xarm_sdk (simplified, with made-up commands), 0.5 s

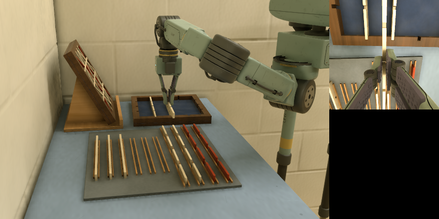R 542 -240 921, 0 1 -100, -98 22 0, 5. Base. Camera 956 851 1281, -33 -89 -32, -94 34 0
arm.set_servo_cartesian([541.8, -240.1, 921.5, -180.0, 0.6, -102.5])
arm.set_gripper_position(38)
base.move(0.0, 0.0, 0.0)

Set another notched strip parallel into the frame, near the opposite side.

arm.set_servo_cartesian([458.2, -336.2, 907.1, -180.0, 0.2, -103.5])
arm.set_gripper_position(0)
